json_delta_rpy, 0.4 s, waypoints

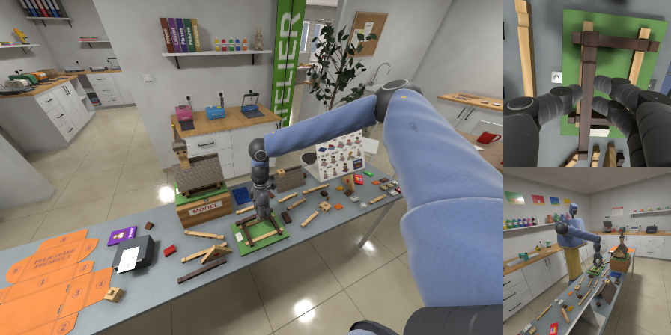R 643 -180 92, -4 -1 -100, -98 -20 4, 10, tips 0 -16 176, 15 16 178, -15 16 178. Base. Camera 141 -26 776, 77 -18 -61, -23 -97 0

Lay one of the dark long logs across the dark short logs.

{"arm": {"position": {"x": 4.4, "y": -12.9, "z": -18.2}, "rotation": {"roll": 0.0, "pitch": -0.4, "yaw": -2.0}, "grip": 0.00, "thumb": {"thumb_x": 0.0, "thumb_y": 25.2, "thumb_z": -12.1}, "index": {"index_x": 0.0, "index_y": -21.2, "index_z": -9.2}, "middle": {"middle_x": 0.0, "middle_y": -21.2, "middle_z": -9.3}}}
